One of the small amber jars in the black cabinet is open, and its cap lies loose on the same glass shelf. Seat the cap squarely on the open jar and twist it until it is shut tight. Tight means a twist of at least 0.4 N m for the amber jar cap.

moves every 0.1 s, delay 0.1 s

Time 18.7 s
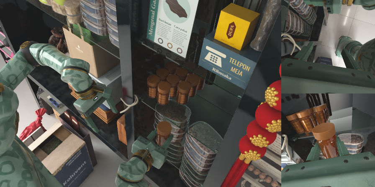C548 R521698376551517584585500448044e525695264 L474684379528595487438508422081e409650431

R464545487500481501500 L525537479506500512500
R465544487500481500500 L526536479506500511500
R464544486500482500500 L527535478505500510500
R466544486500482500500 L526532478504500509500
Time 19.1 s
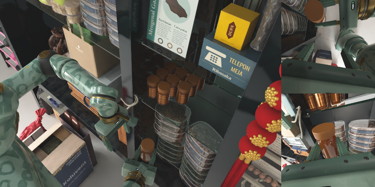C548 R508714372530517594595500469044e522695255 L483699371512599495437504422081e422651420

R470539488499484500500e494503491 L523527481503500507500
R476530491499487500500 L518520485502500505500
R485518494499492500500 L511512491501500503500
R492508497 L504505496
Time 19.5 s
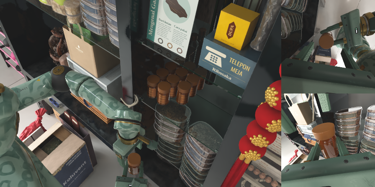C548 R496730367509517598600500491044e519697251 L493711363500600500437500423081e435655405

hold
hold
R500500500
hold
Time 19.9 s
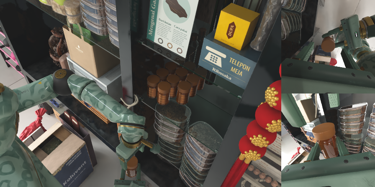C548 R494732366506518598600500494044e518697250 L494712362499600500437500423081e436655403

hold
L497505501
L495511502500500500493
L495516502
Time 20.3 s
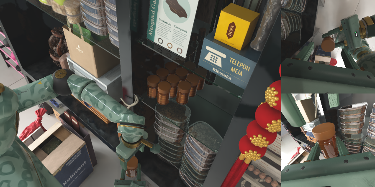C548 R495733366506518598600500494044e518697250 L493714363499600500437500423081e435657405

L496518501500500500493
L498517501
L499514500
L499508500
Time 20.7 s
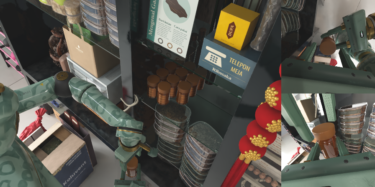C548 R495733366506518598600500494044e518697250 L492721363499600500437500423068e435661405

hold
hold
L500499500500500500492
hold
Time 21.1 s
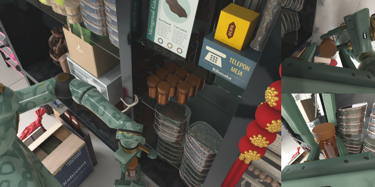C548 R495733366506518598600500494044e518697250 L492722363499600500437500423068e435662405

hold
hold
L499500499500500499460
L499500499500500499460
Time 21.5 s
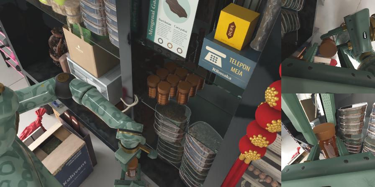C548 R494733366506518598600500494044e518697250 L492722363499600500437500423049e435662406

L499500500500500500490
L500499500500500500490
L500500500500502500490
R500499500 L500500500500514500500
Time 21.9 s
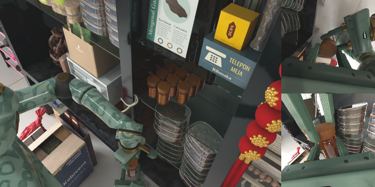C548 R495733366506518598600500494044e518697250 L492722363500600500436500423049e435662406

L499501500500528501500
L499501500500542501500
L499501500500551501500
L499500500500555501500
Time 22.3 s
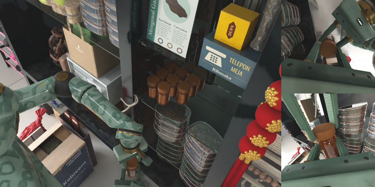C548 R495733366506518598600500494044e518698250 L492722363500600500405500468049e435659405

L499501500501556501500
L499501500501555501500
L499501500501556502500
L499501500501556502500
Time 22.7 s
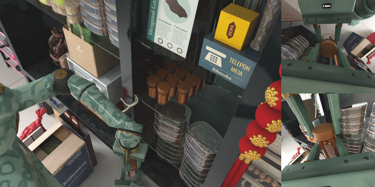C548 R495733366506518598600501494044e518698250 L492722363500600499408500539049e435656405

L499501501501556502500
L499501501501556501500
L499501501501556501500
L499501501501555501500
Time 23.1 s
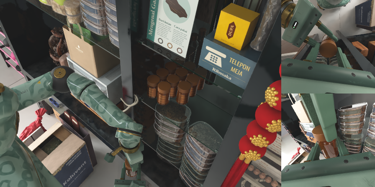C548 R495733366506518598600500494044e518698251 L492722363500600499466501594049e435653404

R500499499500500500500 L499501501501555501500
L499501501501556501500e501498498
L499501501501556501500
L500501501501556501500
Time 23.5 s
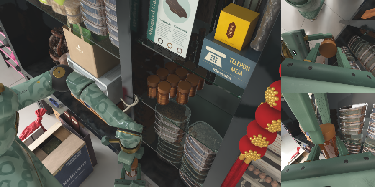C548 R495733366506518598600499494044e518698251 L492723363499600499554501584049e435650403

L500501501501555501500
L500501501501556501500
L499501501500555500500
L499501501500548500500
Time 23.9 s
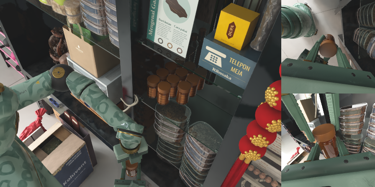C548 R495733366506518598600499494044e518698251 L492723363499600500596501528049e436649402

L500501501500539500500
L500501501500529500500
L500501501500520500500
L500500501500517499500
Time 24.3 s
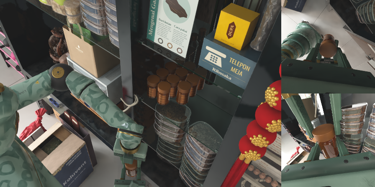C548 R495733366506518598600499494044e518697251 L492723363499600500597501477049e436647401

L499500501500516499500
L499500500500516500500
L499501500500516500500
L500501500500513500500
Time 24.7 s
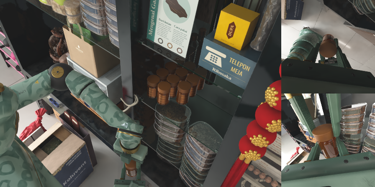C548 R495733366507518598600499493043e518698251 L492723363499600500590501455049e436647401

L499501500500509500500
L499500500500507500500
R500499500500500500500 L500499500500498500500
hold
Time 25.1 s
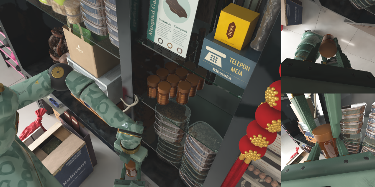C548 R495733366508518598600499492043e518698251 L492723363499600501584501446049e436647401

R500500500 L500500500
hold
hold
L500500499500498500525
hold
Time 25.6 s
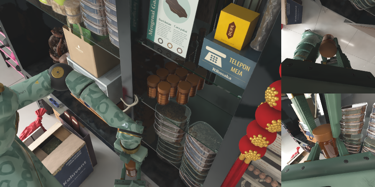C548 R495733366506518598600499494043e518697251 L492723363499600501585501448049e436647401

hold
hold
L499495500
L499487500
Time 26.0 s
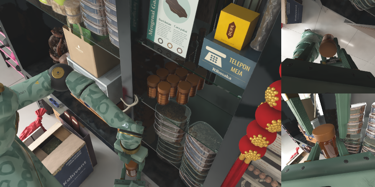C548 R495733366508518598600499492043e518698251 L492723363499600501586501449074e436647401

L496478502500500498503
L489471507500500496500
R502496500500501500500 L479473514500500493505
R507488503500504500500 L469483520500500489500
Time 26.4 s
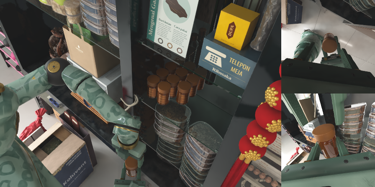C548 R495733366508518598600499492043e518698251 L490715364502600501586499449077e433641404

R514477506500508500500 L463492523500500487505
R522467509500512499500 L461495523499500487500
R527460510500515499500 L466496520499501489503
R530456511500517500500 L474497516500501491500
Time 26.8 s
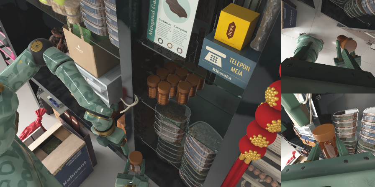C548 R502722369521519596598499479043e521695253 L474710374522598500584481450090e412634424

R530455511500517500500 L483498510500500495500
R530455510500516499500 L492499504
R531455510501517499500 L498500501500500500500
R531455510501517500500
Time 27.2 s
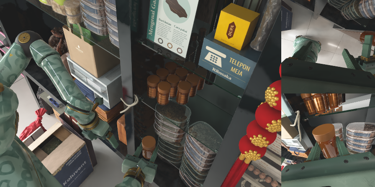C548 R515703373543518588590498457043e525695262 L468709378529596500583475449090e406634428

R531456511500517500500 L500500500
R532458512500517499500e508498539
R535464513500515499500e506496537
R539471516501514500500e505495532
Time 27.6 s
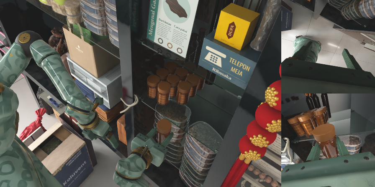C548 R527687377561518577579498438043e527695274 L468709378529596500583475449090e406634428

R540481518501512500500
R541488519501510499500
R541496519500507499500
R540500519500506500500
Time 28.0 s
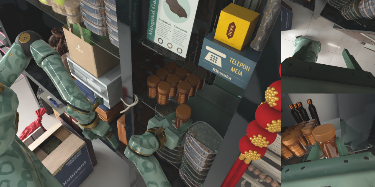C548 R544678384574518565567499425043e529692285 L468709378529596500583475449090e406634428

R539503520500505500500
R539504520500505500500
R540503520501505499500
R540503519501505499500
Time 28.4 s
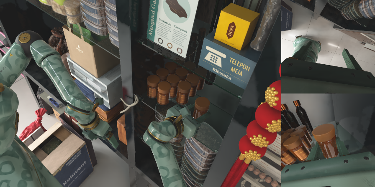C548 R563679394579518558559499420043e529689294 L468709378529596500583475449090e406634428

R540504519500505500500
R539504520500505500500
R539504520500505499500
R539504520500505499500
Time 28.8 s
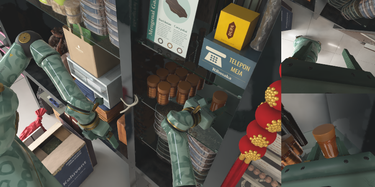C548 R578680401583518553554499416043e529687302 L468709378529596500583475449090e406634428

R539503519500505499500
R539503519500505499500
R534505517500504499500
R524507512500502500500
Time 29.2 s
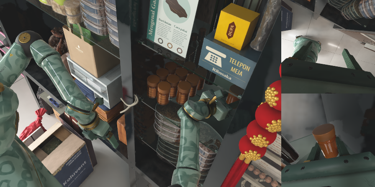C548 R597682410588517545546499411043e524680319 L468709378529596500583475449090e406634428

R514507506500501500500
R506504502
hold
R500500499
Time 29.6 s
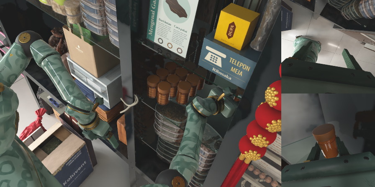C548 R602684412588517544545499410043e522679323 L468709378529596500583475449090e406634428

hold
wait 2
R499501500
R500503500
R500504500
